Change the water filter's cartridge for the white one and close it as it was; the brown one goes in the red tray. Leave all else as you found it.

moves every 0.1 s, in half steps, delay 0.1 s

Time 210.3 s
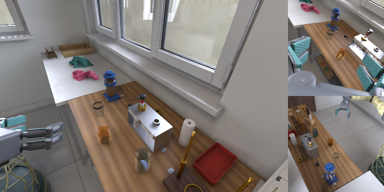C534 R433576317519547586598498480112e339592191

hold
R499496512508500507500
R500494528521502516500
R504490548534504529500
R505486567547506540500e535546519
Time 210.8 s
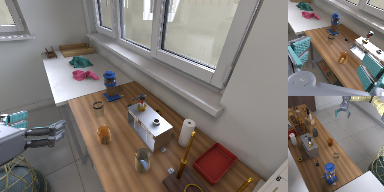C534 R434575323515536592597513479112e341595192

R504484581551506548500e539542517
R504484587550508552500e539504511
R505484597548510556500e550464506
R506484603544510559460e567452511
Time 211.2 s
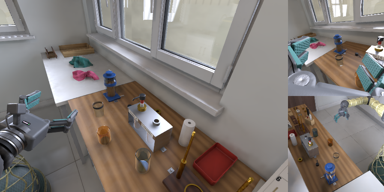C534 R435572341513505599582555486112e351596195

R508486609536512561460e587450522
R511488615529512564460e604452532
R511490623523512566500e621458547
R511494627513512565500
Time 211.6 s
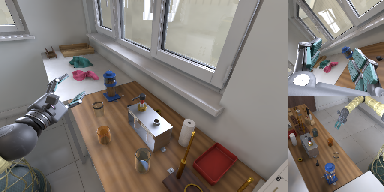C534 R438569366523490597547588498070e374586202

R511496627503512562500e635472578
R511496627496512560500e637474594
R511498627488510557500e634478606
R509500621480510551500e626472616
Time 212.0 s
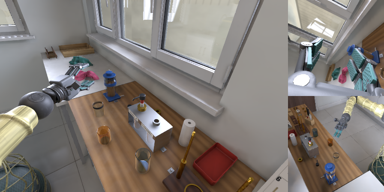C534 R442569394533504594502600495070e403580221

R508502613474510546500
R506504607467512544500
R508504605463512539500
R507506597459512537500
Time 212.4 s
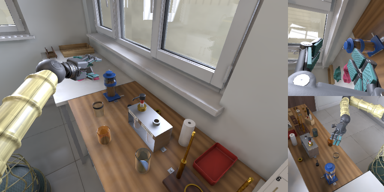C534 R444570417533536587469591474070e426569248

R507508591455514535500
R506508583451516532500e557416647
R506510577450518530500e545416652
R507510573448518528500
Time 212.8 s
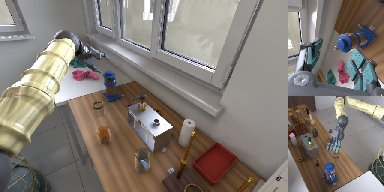C534 R446573436527571565443566451070e439552280

R505514567444520530500
R506516561441522532500
R504516554441526532500
R503516546446526530500
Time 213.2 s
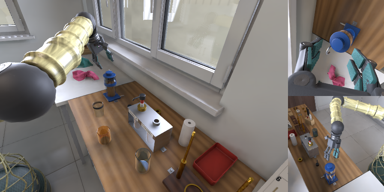C534 R446576449513596525423526442070e442537314

R501512536456520525500e489478626
R502508524469516516500
R501506510483508507500
hold
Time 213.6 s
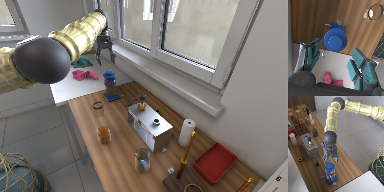C534 R447579454500600500415500448070e440534334

hold
hold
R500500502
hold
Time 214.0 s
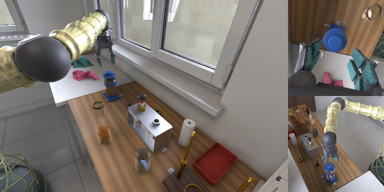C534 R447579455500600500415500448070e440533335

R498498502
hold
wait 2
R504522498500500500490
R508546497
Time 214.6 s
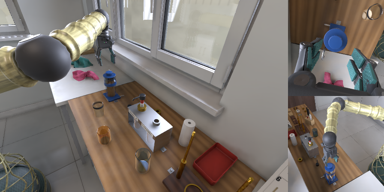C534 R447580455500600500415500448069e440534334

R510562497
R508562497
R504548498
R500528498
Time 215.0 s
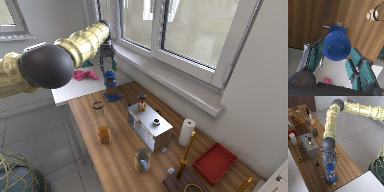C534 R449593454500600500415500448060e442539333

R498518500
R498512500500500500460
R498506500500500500460
R500502500500500500460
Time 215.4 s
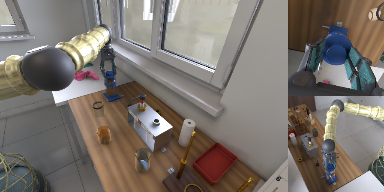C534 R449596454500600500415500448042e442540333

R500500500500500500460
R500500500500500500490
R500500500500500500490
R500500500500500500490
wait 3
R500500500500490500500
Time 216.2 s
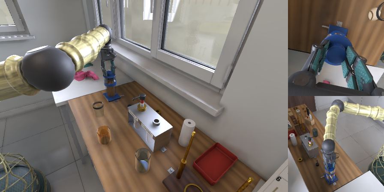C534 R449596454500600500415500448041e442540333

R500500500500476500500
R500500502500458500500e502510502
R500500502498440500500
R500500502498418500500
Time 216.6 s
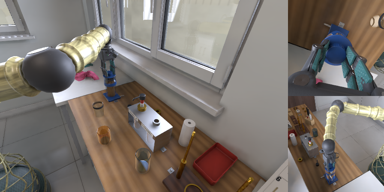C534 R449596454500600500433500426041e442541333

R500500502500402500500
R500500502498396500500e504516500
R500500502498396500500
R500500502498394500500
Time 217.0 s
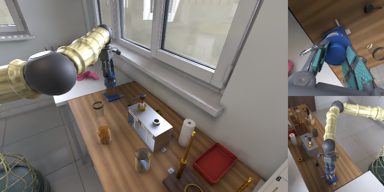C534 R449596453500600501501501400041e443543333

R500500504498394500500
R500500504498396500500e502512506
R500500504496396500500
R500500504498396500500
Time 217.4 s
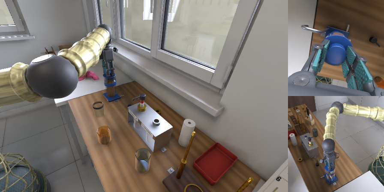C534 R449596453499600500572501430041e443545333

R500500504498396498500e502510506
R500500504498394498500
R500500506500394498500
R498500506500394498500
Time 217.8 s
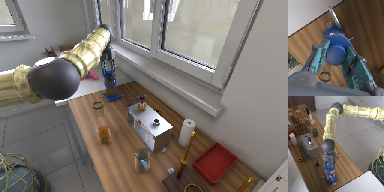C534 R449595453499600500600501501041e444547333

R498500506500394498500e502512504
R498500506500396498500
R498500506500396500500
R498500506500396500500
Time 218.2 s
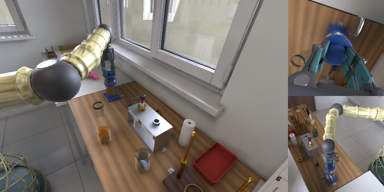C534 R449595453500600500570500572041e444549334

R498500504500396500500e502510502
R496500504500394500500
R496500504498394500500
R496500504498396500500e502512506
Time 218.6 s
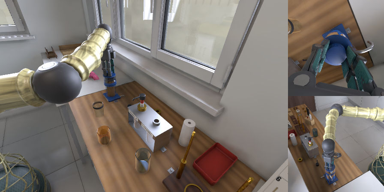C534 R449595453500600500499500600041e444550333

R496498504498396500500
R496500504498394500500
R496500504496398500500
R496500504496418500500
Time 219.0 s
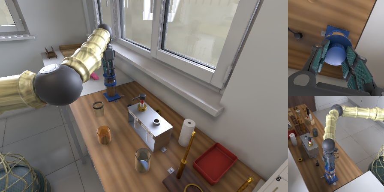C534 R449595454500600501429499570041e444552333

R496500504498440500525e500506506
R496500502498464498500
R498500502498488498500
R498496502500518500500
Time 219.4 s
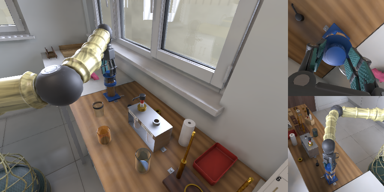C534 R449595454500600500412500547066e444552334

R498498502500546500500
R498498500500572500500
R498500500502590500500e500498498
R498500500502600500500
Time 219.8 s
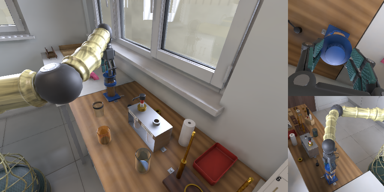C534 R449595454500600500445500584066e444551334

R500500500500602500500
R500498502500602500500e500498502
R498498502502600498500
R498500500502600498500
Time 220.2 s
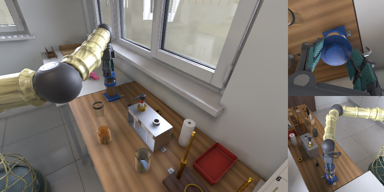C534 R449595454500600500519500598066e444550334

R498500498500602500500
R498498500500602500500
R500498502502602500500e498494498
R498498500502600500500
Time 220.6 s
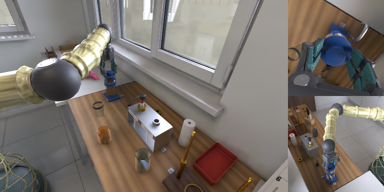C534 R449595454500600500582500558066e444548334

R498500500502602500500
R498498500500602500500e500496500
R498498500500602500500
R500500500502602498500
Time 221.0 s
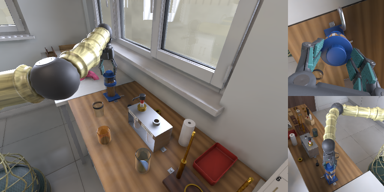C534 R449595454499600500599500484066e444547334

R500500500502600498500
R498500500500600500500e498494500
R498498502500600500500
R500498502502602500500
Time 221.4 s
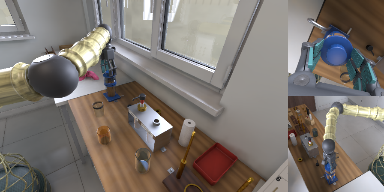C534 R449595454500600500561500420066e443545334

R498498500502602500500e498490496
R498500498502602500500
R500500500500600500500e498492498
R500498500500600500500
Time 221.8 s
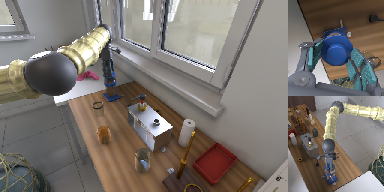C534 R449595454500600500488500401066e443542333

R498498502500602500500e498492502
R498498500500600500500
R498500500500584500500
R500500500500566498460
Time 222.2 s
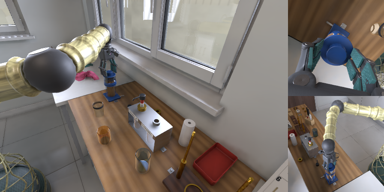C534 R449595454500600500426500433066e442540333

R498498500500540498460
R498498500500518500460
R500500500500504500460
R500500500500500500490
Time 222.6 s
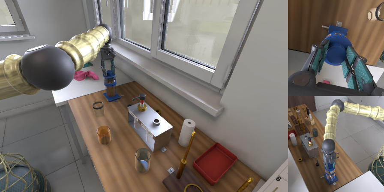C534 R449595454500600500414500448042e442539333

R500500500500500500490
R500500500500500500490
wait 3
R500500502500476500500e502510500
R500500502500452500500
R500500502500428500500
R500498502500408500500
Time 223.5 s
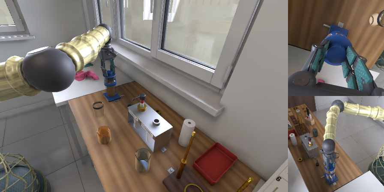C534 R449595454500600500429500430042e442541333

R500498502498398500500e504516502
R500498502498396500500
R500498502498396500500
R500498502498398500500
